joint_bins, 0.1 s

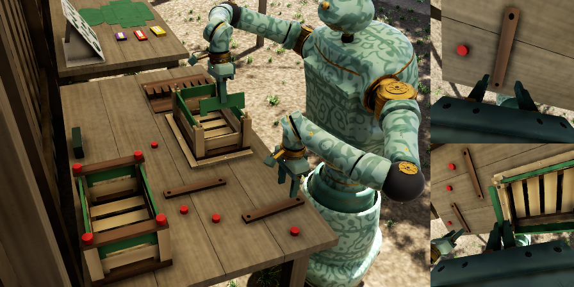R joints 123 27 -92 95 -100 103 -144, 510 -63 216, 0 19 -98, 1 -98 -19, 7. L joints 93 60 -80 129 124 -115 110, 418 240 66, 0 0 -100, 6 -100 0, 54. Torso joints 218. Base. Camera 918 1012 869, -27 -76 -59, -94 34 0

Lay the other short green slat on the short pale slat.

127 129 128 129 127 127 129 0 128 128 128 128 128 128 128 126 128 128 128 128
